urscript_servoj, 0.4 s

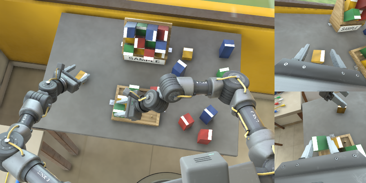R joints 66 8 -78 101 -53 -32 -90, 492 138 99, 26 66 -71, 93 -37 0, 43. L joints 78 46 -107 75 -8 14 -102, 708 269 66, 55 -62 -56, -74 -67 0, 70. Torso joints 701. Base. Camera 60 156 1366, 36 -8 -93, -23 -97 0
servoj([1.1552, 0.1464, -1.3695, 1.7550, -0.9195, -0.5555, -1.5639]) # right
rq_move(156) # right
servoj([1.3558, 0.7950, -1.8725, 1.3086, -0.1480, 0.2365, -1.7766]) # left
rq_move(92) # left
set_torso([0.701])
set_base([0.000, 0.000, 0.0000])

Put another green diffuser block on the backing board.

servoj([1.1469, 0.1529, -1.3730, 1.7390, -0.9022, -0.5405, -1.5973]) # right
rq_move(195) # right
